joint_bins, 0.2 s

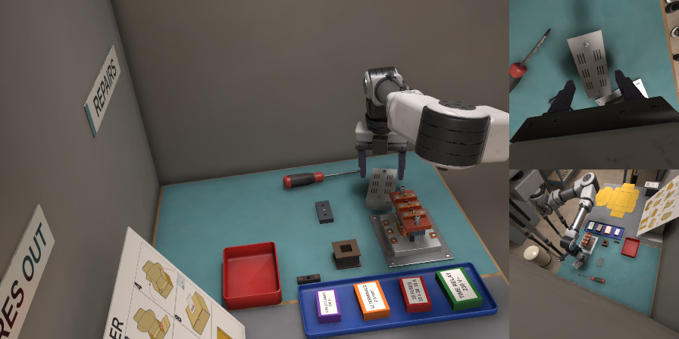R joints -25 107 95 120 -102 -77 -163, 581 -242 64, 0 -1 -100, -94 35 0, 74. Torso joints 624. Base. Camera 846 821 785, 2 -85 -53, -99 6 -13

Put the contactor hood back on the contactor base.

128 128 128 128 129 128 128 171 128 128 128 128
